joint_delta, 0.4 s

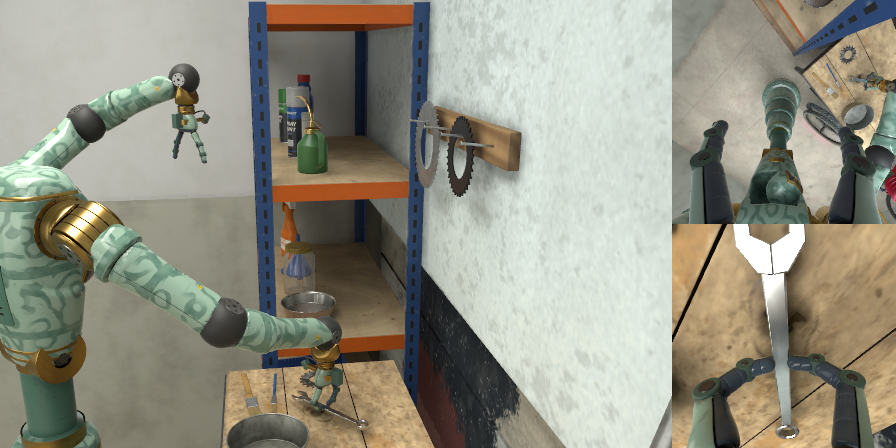R joints 33 49 -39 55 61 -71 -3, 377 -407 18, 0 0 -100, 100 -4 0, 8, tips 0 -12 84, 0 7 85. L joints 123 9 -86 66 -64 110 -28, 388 -10 507, 0 0 -100, 0 -100 0, 83, tips 0 50 96, 0 -49 97. Torso joints 531. Camera -548 -1143 749, 76 59 -27, 61 -79 0

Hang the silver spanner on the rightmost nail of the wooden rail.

R494546512585508452539492t500504498i500495497 L500500500501500500500500
